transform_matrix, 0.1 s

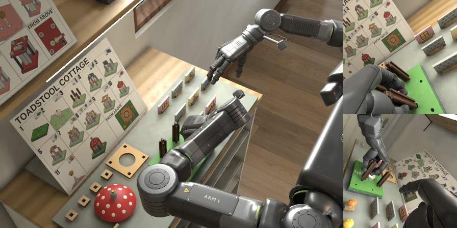R 431 -250 1036, 13 28 -95, 40 86 31, 96, tips 15 -12 123, 24 105 124, 6 106 125, -10 40 66, -21 39 60. L 410 -33 952, 1 0 -100, -99 -11 -1, 13, tips 15 -33 124, 24 -61 125, 6 -61 125, -10 -43 56, -21 -41 51. Base. Camera 41 686 2014, 35 -55 -76, -84 -54 0
right matrix: -0.908 0.399 0.130 0.431 0.419 0.862 0.285 -0.250 0.002 0.313 -0.950 1.036; gripper: 0.096; thumb: 0.015 -0.012 0.123; index: 0.024 0.105 0.124; middle: 0.006 0.106 0.125; ring: -0.010 0.040 0.066; little: -0.021 0.039 0.060
left matrix: 0.106 -0.994 0.008 0.410 -0.994 -0.106 0.005 -0.033 -0.004 -0.008 -1.000 0.952; gripper: 0.013; thumb: 0.015 -0.033 0.124; index: 0.024 -0.061 0.125; middle: 0.006 -0.061 0.125; ring: -0.010 -0.043 0.056; little: -0.021 -0.041 0.051
base: 0.000 0.000 0.000

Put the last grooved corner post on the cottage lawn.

right matrix: -0.908 0.398 0.130 0.431 0.419 0.862 0.284 -0.250 0.001 0.312 -0.950 1.036; middle: 0.005 0.106 0.125
left matrix: 0.104 -0.995 0.007 0.410 -0.995 -0.104 0.005 -0.033 -0.004 -0.008 -1.000 0.949; gripper: 0.000; thumb: 0.015 -0.041 0.122; index: 0.024 -0.058 0.124; middle: 0.005 -0.058 0.123; ring: -0.010 -0.042 0.056
